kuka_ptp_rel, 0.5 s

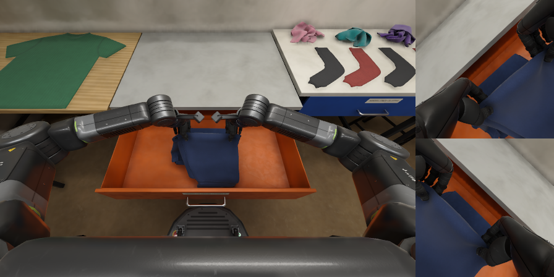R joints 60 37 -72 112 45 -81 61, 437 -91 159, -24 2 -97, 96 17 -24, 3, tips 17 32 124, 22 51 126, 3 49 126, -12 48 122, -27 49 109. L joints 66 38 -80 112 48 -77 65, 437 91 159, -24 -3 -97, -96 17 23, 2, tips 20 -36 124, 21 -55 127, 6 -51 127, -13 -48 122, -28 -49 109. Torso joints 252. Base. Head 0 54. Camera 102 0 694, 52 0 -86, 0 -100 0

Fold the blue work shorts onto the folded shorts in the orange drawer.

R: PTP_REL {A1 -1.98, A2 -1.52, A3 -0.69, A4 -6.02, A5 -4.19, A6 5.66, A7 -1.44}
R: GRIP(0.0)
L: PTP_REL {A1 -2.32, A2 -1.60, A3 -0.69, A4 -5.76, A5 -4.70, A6 4.90, A7 -0.94}
L: GRIP(0.0)
